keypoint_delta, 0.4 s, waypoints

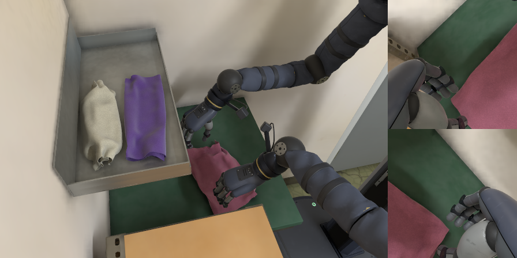R 7 741 574, -3 100 -1, -89 -3 -46, 37, tips 15 21 124, 21 73 125, 4 73 125, -13 73 122, -27 76 109. L 103 741 393, -4 100 -1, 99 4 13, 37, tips 15 -21 124, 21 -73 125, 4 -73 125, -13 -73 122, -28 -75 109. Camera 818, 0 76 64, 100 1 0

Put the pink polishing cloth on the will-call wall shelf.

R469532488504500501496499497t500500500i500500500m500499500r500499500l500500500 L465532486506499501497499499t500500500i500500500m500500500r500500500l500500500
